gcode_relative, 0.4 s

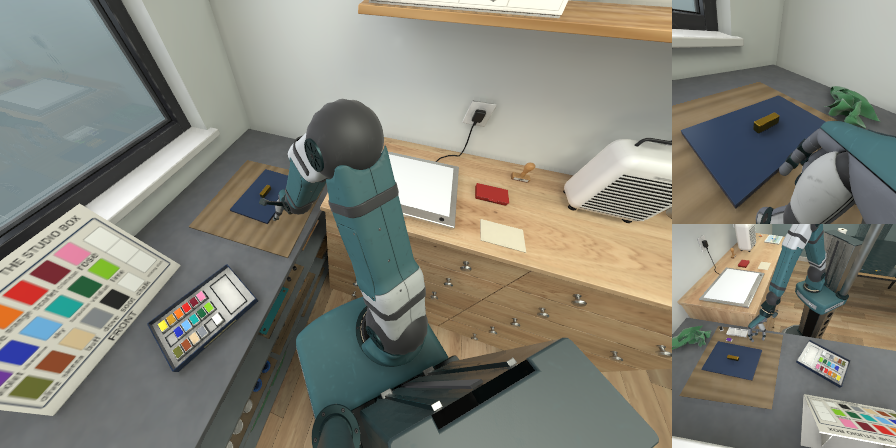R 573 153 65, 14 48 -87, 92 -38 -5, 26, tips 15 19 124, 15 76 125, 6 43 74. Base. Camera 8 146 710, 54 -22 -81, -37 -93 0

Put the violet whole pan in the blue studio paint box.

G91 G1 X73.7 Y-74.0 Z-1.5 A2.2 B-2.7 C-9.4 S26.3
